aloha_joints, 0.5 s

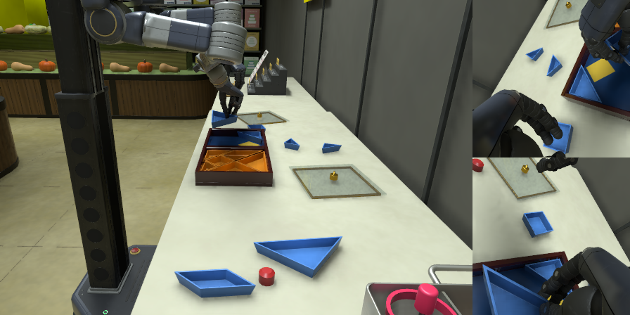R joints 0 80 -105 98 45 -61 69, 366 139 127, -3 -3 -100, 71 70 -5, 0, tips 14 41 124, 24 52 125, 6 53 125, -10 43 56, -22 42 51. L joints -16 93 101 114 -65 -101 -133, 375 330 197, -7 5 -100, -81 58 8, 14, tips 15 -33 124, 23 -61 125, 7 -62 126, -10 -40 66, -22 -39 59. Torso joints 630. Base. Camera 426 -1132 445, -2 93 -36, 100 3 1
[-0.283, 1.621, 1.754, 1.992, -1.132, -1.771, -2.326, 0.14, 0.015, -0.033, 0.124, 0.023, -0.061, 0.125, 0.007, -0.062, 0.126, -0.010, -0.040, 0.066, -0.022, -0.039, 0.059, -0.002, 1.393, -1.830, 1.718, 0.778, -1.063, 1.201, 0.00, 0.014, 0.041, 0.124, 0.024, 0.052, 0.125, 0.006, 0.053, 0.125, -0.010, 0.043, 0.056, -0.022, 0.042, 0.051, 0.630, 0.000, 0.000, 0.000]

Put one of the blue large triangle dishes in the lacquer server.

[-0.284, 1.621, 1.754, 1.992, -1.132, -1.771, -2.325, 0.14, 0.015, -0.033, 0.124, 0.023, -0.061, 0.125, 0.007, -0.062, 0.126, -0.010, -0.040, 0.066, -0.021, -0.039, 0.059, -0.041, 1.333, -1.855, 1.667, 0.720, -1.038, 1.211, 0.00, 0.022, 0.080, 0.101, 0.018, 0.030, 0.114, 0.004, 0.034, 0.112, -0.011, 0.043, 0.055, -0.022, 0.042, 0.051, 0.630, 0.000, 0.000, 0.000]
